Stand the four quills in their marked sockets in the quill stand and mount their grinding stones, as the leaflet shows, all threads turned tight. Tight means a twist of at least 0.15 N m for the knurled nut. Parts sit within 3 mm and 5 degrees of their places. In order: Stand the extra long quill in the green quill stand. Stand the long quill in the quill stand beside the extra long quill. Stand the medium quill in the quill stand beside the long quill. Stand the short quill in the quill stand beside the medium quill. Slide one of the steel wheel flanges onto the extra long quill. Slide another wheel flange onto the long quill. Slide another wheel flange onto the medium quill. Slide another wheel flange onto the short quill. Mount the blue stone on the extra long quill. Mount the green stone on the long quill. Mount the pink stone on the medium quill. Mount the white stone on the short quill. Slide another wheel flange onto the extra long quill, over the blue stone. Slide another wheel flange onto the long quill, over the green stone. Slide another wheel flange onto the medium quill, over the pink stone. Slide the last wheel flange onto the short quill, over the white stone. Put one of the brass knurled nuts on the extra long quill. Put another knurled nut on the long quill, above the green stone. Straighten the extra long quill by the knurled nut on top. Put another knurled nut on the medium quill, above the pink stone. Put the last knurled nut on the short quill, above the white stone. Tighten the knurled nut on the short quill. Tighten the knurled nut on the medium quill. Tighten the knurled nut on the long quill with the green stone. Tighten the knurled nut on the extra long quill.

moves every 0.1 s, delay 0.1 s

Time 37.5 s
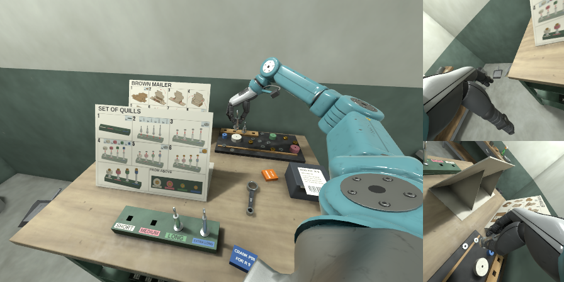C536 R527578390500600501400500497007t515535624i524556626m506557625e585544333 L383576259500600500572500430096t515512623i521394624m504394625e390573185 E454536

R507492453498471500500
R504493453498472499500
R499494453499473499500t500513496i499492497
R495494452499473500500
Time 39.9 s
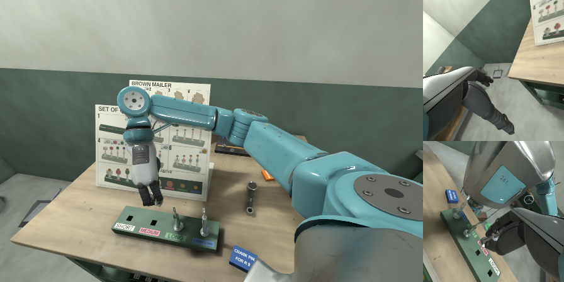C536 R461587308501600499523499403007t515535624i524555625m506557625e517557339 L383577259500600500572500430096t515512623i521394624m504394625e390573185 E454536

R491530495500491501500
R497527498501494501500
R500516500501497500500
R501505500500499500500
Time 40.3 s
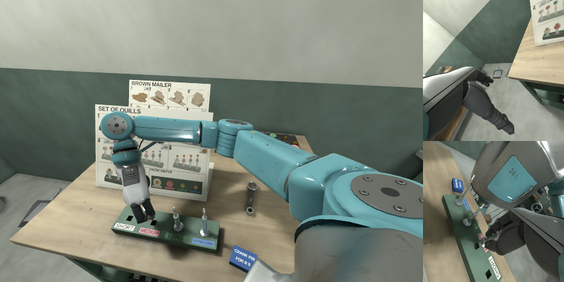C536 R458599306500600500534500406007t515535624i524555625m506557625e514562336 L383576259500600500572500430096t515512623i521394624m504394625e390573185 E454536

hold
hold
R500501500
R500503500499499500500
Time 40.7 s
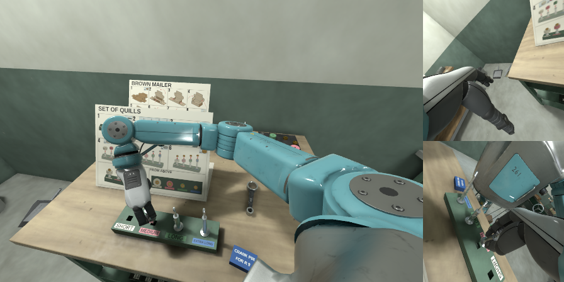C536 R458599306500600500534500406007t515535624i524555625m506557625e514562336 L383576259500600500572500430096t515512623i521394624m504394625e390573185 E454536

R500505501
R500506501499500500500
R500506501499500500500
R500505500
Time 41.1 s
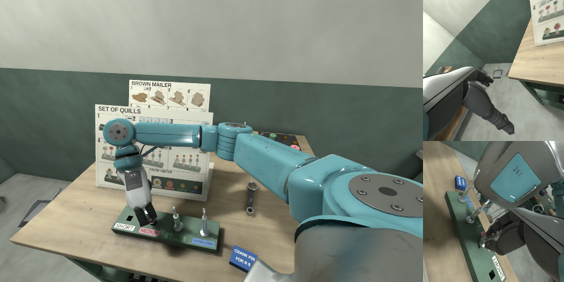C536 R458602307500600498535498406007t515535624i524555625m506557625e514563336 L383576259500600500572500430096t515512623i521394624m504394625e390573185 E454536

R500505500
R500505500
R500505500
R500506500
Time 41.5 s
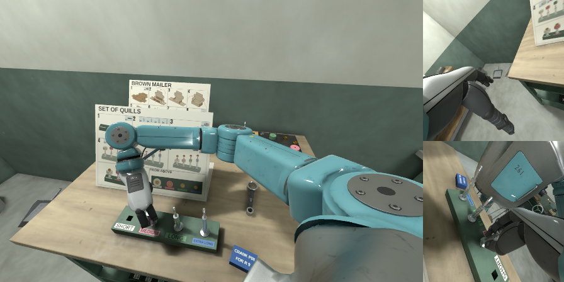C536 R458604307500600498535498406007t515535624i524555625m506557625e514564336 L383576259500600500572500430096t515512623i521394624m504394625e390573185 E454536

R500506500
R500504500t501513495i497492497m500492496
hold
hold
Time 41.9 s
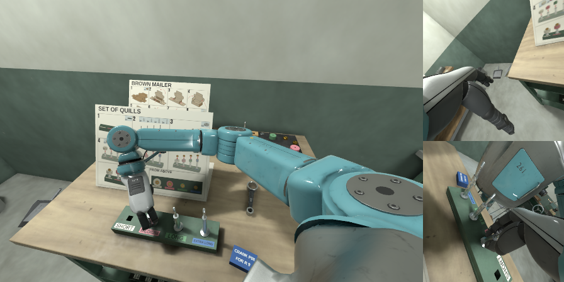C536 R458606307500600498535498406007t515534624i524555625m506557625e515565335 L383576259500600500572500430096t515512623i521394624m504394625e390573185 E454536

hold
Rt501510497i499495498m500495498
R500498500t500503499i500499499m500499499
R500496500t500499500i500501500m500501500
R500493500t500499500i500501500m500501500
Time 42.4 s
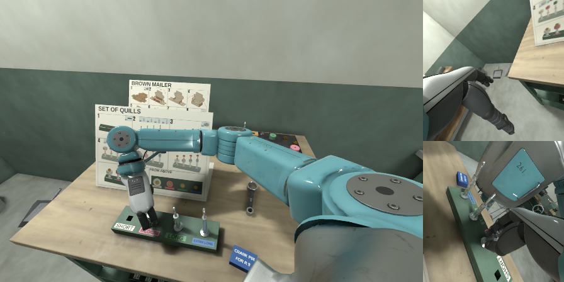C536 R458606307500600498535498406009t514534624i524556625m506558625e515565336 L383576259500600500572500430096t515512623i521394624m504394625e390573185 E454536

R500480500t500498500i500502500m500502500e498488503
R500464500t500498500i500502500m500502500e498476506
R500452500499504500500t500494500i500508500m500507500e500468508
R500447500499509499500t501493500i500510500m500508500e504468508
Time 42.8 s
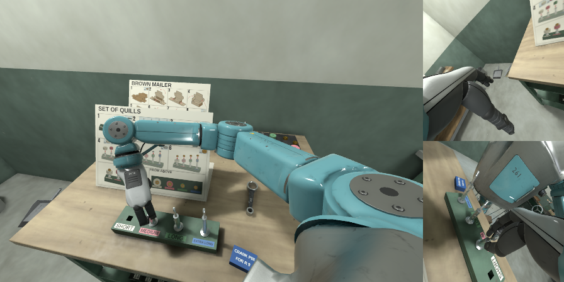C536 R458595307500600498535498406014t514531624i524559625m506560625e514556338 L383577259500600500572500430096t515512623i521394624m504394625e390573185 E454536

R504446503500516499500t501496500
R509447506500523500500
R518450511500526500500
R527456517500526500500
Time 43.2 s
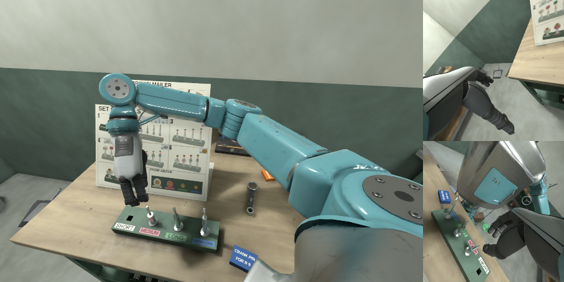C536 R461572308499600498508498400027t515526624i524568625m506568625e523545342 L383576259500600500572500430096t515512623i521394624m504394625e390573185 E454536

R534464522500526500500
R540472526499526500500e557487506
R543478528499526499500e560490502
R545483528500526499500e562492496
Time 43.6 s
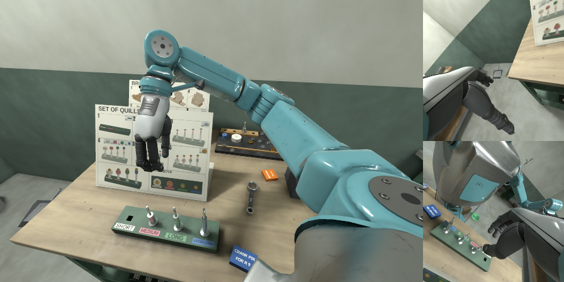C536 R473559317499600498475498403027t515526624i524568625m506568625e540541345 L383577259500600500572500430096t515512623i521394624m504394625e391573185 E454536

R546488529500525499500
R546490530500525500500
R545493532500526500500
R544493534500526499500
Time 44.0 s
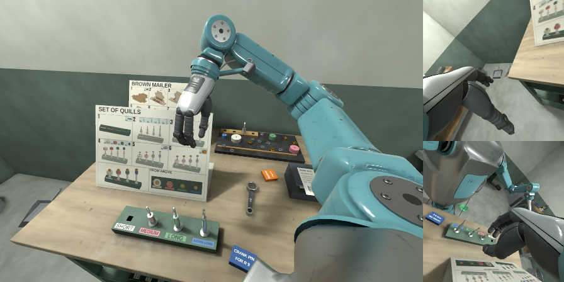C536 R495553331498600499436498423027t515526624i524568625m506568625e571539340 L383577259500600500572500430096t515512623i521394624m504394625e390573185 E454536

R542495536500526499500
R540497538500526499500
R537498542501526499500
R534500544501526499500
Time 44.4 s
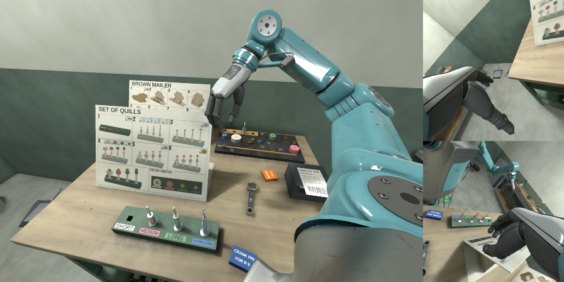C536 R513551347498600499412498453027t515526624i524568625m506568625e587538331 L383577259500600500572500430096t515512623i521394624m504394625e390573185 E454536

R531502546500525499500
R529504548500525500500
R525506550501526500500
R522508551501526499500
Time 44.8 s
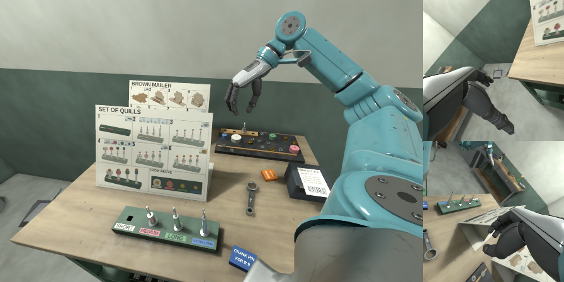C536 R526552367498600499401498489027t515526624i524568625m506568625e592538327 L383577259500600500572500430096t515512623i521394624m504394625e390573185 E454536

R518509552501526499500
R514510553501526499500
R512512553501526499500
R511514553501526500500
